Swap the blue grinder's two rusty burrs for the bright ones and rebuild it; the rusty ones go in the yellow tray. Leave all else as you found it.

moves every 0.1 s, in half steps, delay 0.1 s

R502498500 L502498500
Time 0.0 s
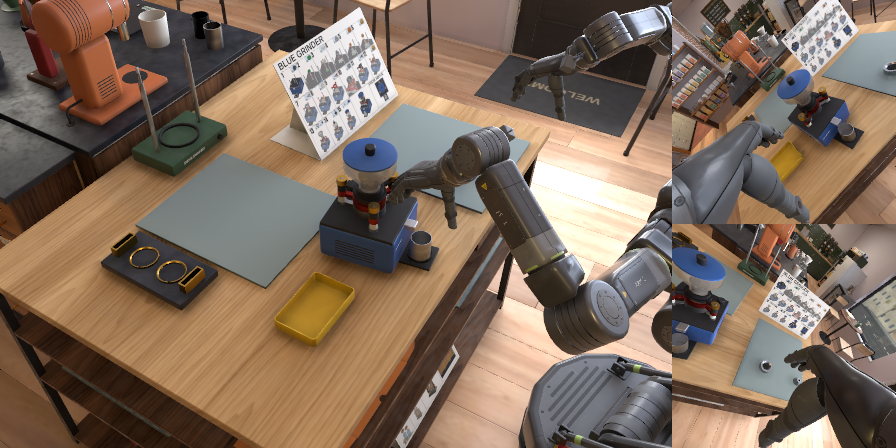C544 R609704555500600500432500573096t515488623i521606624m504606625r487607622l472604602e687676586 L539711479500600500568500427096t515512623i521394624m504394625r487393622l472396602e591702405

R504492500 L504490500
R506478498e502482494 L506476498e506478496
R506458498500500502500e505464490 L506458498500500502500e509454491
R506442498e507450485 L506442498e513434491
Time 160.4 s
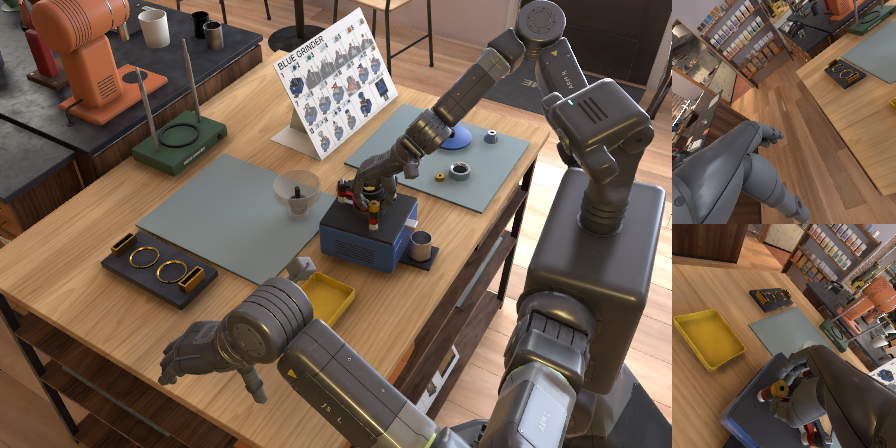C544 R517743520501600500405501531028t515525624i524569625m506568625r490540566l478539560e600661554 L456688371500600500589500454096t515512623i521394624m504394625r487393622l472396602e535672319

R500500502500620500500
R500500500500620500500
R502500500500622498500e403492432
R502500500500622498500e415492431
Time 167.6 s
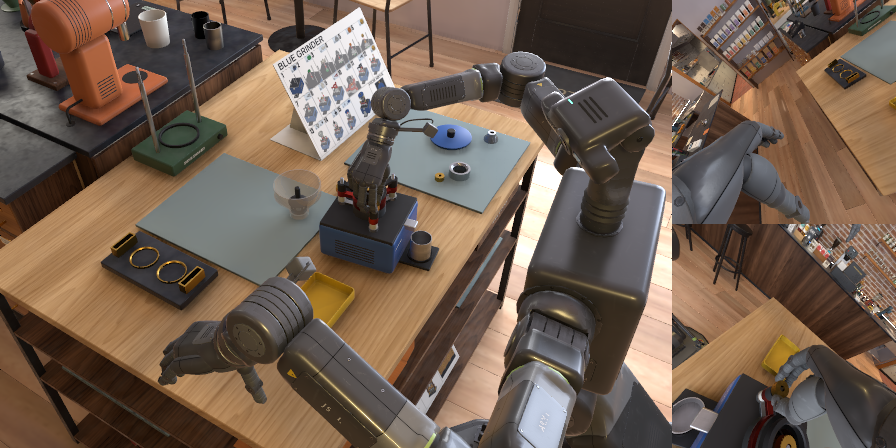C544 R517743520500600500453500412016t516531624i524562625m506563625r490540562l479539556e599694565 L456688371500600500589500454096t515512623i521394624m504394625r487393622l472396602e535672319

R500496502500458500500l500500498
R502494502500460500500t498519494r500501497l500501498
R502490500500472500500e479492491
R502486500500486500500t495518494i499490497m500494498l500501498e488492495
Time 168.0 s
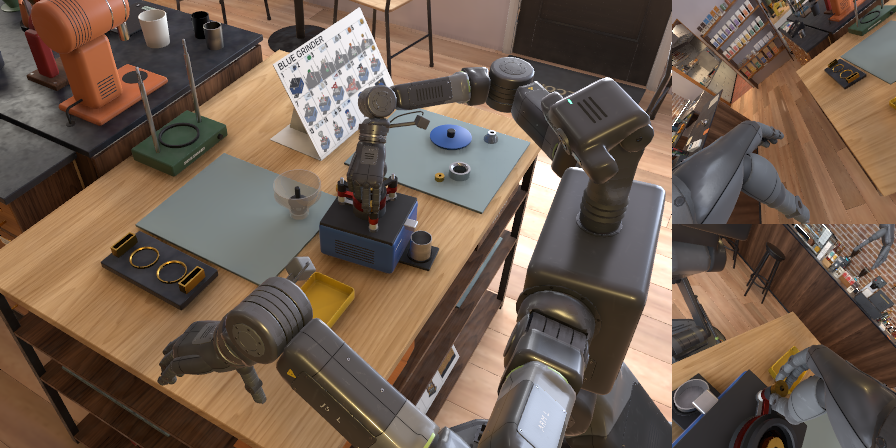C544 R517743520500600500481500402016t520532624i523563625m505561624r490541558l479540553e592696562 L456688371500600500589500454096t515512623i521394624m504394625r487393622l472396602e535672319

R502486500e492492497
Rt495518494r500501499l500501499
Rt498517494m500491496
hold
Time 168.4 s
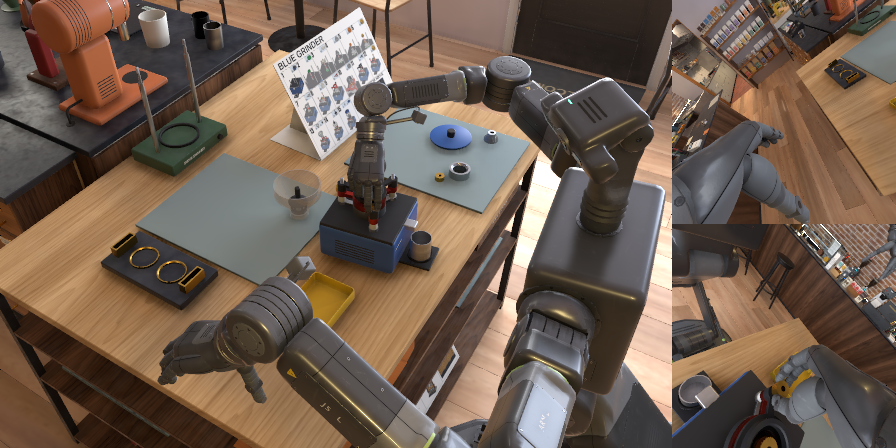C544 R517741520500600500485500401016t514532624i523562625m505564626r490541557l478541551e591695562 L456688371500600500589500454096t515512623i521394624m504394625r487393622l472396602e535672319

Ri499492497r499501499
R500492502
R500484502
R502474496500510502500
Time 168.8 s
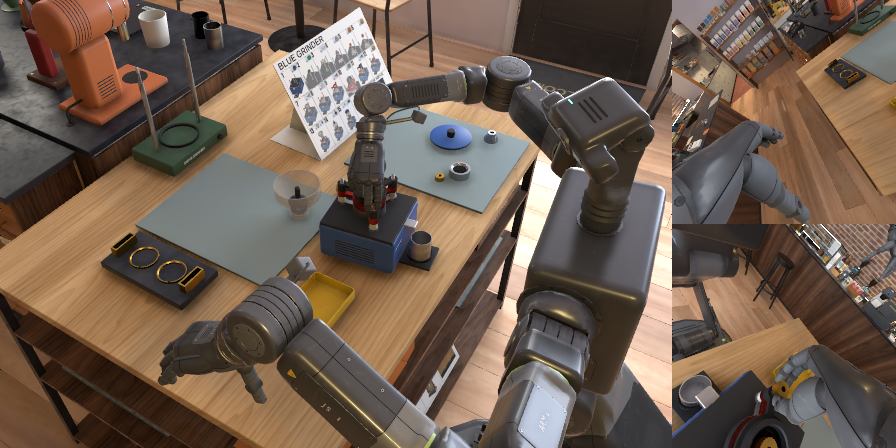C544 R517740520500600500485500401016t514532624i524562625m506564625r490542556l478542551e591694562 L456688371500600500589500454096t515512623i521394624m504394625r487393622l472396602e535672319

R505468488500528500500
R508484469500548500500
R512518447500564500500e543486513
R516552433500572500500e539486509
